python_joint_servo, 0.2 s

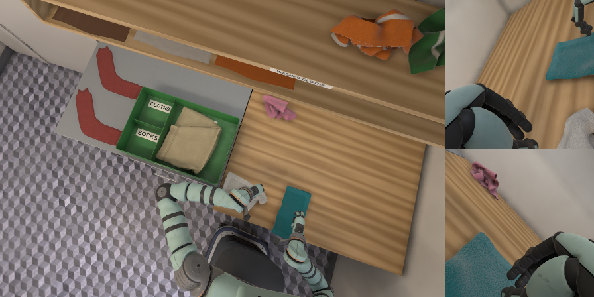R joints 23 22 -40 140 20 -118 86, 428 -102 850, 34 -1 -94, 94 0 34, 8, tips 13 29 104, 18 50 105, 3 50 106. L joints 59 60 -40 132 86 -94 70, 452 119 920, -1 0 -100, -82 58 1, 9, tips 12 -29 104, 17 -50 105, 3 -50 105. Torso joints 191. Base. Camera 353 229 2073, 19 8 -98, 39 -92 0
right.servo_j([0.407, 0.390, -0.703, 2.438, 0.352, -2.056, 1.494])
right.gripper.move(0.008)
right.move_thumb(0.013, 0.029, 0.104)
right.move_index(0.018, 0.050, 0.105)
right.move_middle(0.003, 0.050, 0.106)
left.servo_j([1.034, 1.042, -0.706, 2.309, 1.499, -1.637, 1.224])
left.gripper.move(0.009)
left.move_thumb(0.012, -0.029, 0.104)
left.move_index(0.017, -0.050, 0.105)
left.move_middle(0.003, -0.050, 0.105)
torso.move(0.191)
base.move(0.000, 0.000, 0.000)

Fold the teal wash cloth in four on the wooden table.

right.servo_j([0.399, 0.388, -0.711, 2.453, 0.343, -2.066, 1.496])
left.servo_j([1.026, 1.049, -0.699, 2.330, 1.493, -1.631, 1.225])
left.move_thumb(0.012, -0.029, 0.105)
left.move_middle(0.003, -0.050, 0.106)
base.move(-0.036, 0.000, -0.001)
